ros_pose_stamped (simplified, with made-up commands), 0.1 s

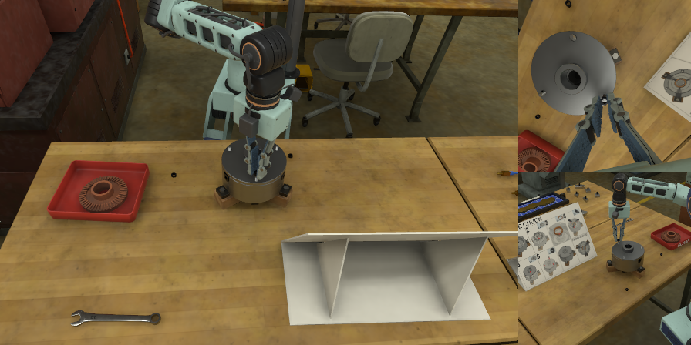R 537 116 1020, 0 0 -100, 46 89 0, 12. Base. Camera 1079 175 1583, -68 -7 -73, -16 99 6
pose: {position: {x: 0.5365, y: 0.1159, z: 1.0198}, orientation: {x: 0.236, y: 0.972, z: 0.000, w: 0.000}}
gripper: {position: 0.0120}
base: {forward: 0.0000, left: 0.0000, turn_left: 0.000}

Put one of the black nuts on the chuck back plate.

pose: {position: {x: 0.5365, y: 0.1159, z: 1.0183}, orientation: {x: 0.236, y: 0.972, z: 0.000, w: 0.001}}
gripper: {position: 0.0000}
